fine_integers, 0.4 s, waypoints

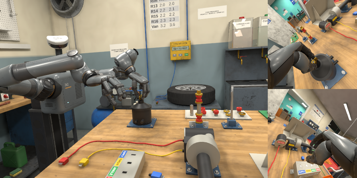R 614 -404 213, 53 -17 -83, 74 -39 55, 39, tips 17 19 124, 26 75 124, 6 75 124, -13 40 67. L 610 -91 150, 0 0 -100, -99 11 0, 9, tips 16 -31 124, 25 -59 126, 6 -55 124, -13 -41 58. Base. Camera 902 -1044 374, -32 93 -18, 95 31 -7
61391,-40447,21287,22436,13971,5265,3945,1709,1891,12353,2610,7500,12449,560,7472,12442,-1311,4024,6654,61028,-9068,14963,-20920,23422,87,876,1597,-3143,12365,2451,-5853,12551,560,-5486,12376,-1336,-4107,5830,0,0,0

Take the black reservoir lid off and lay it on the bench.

61409,-40447,21274,22437,13972,5263,3989,1716,1856,12357,2589,7520,12477,560,7492,12448,-1312,4024,6598,60991,-9154,15316,-20918,23424,102,0,1796,-4228,12063,2354,-5130,12298,560,-5303,12312,-1340,-4239,5678,5,0,0
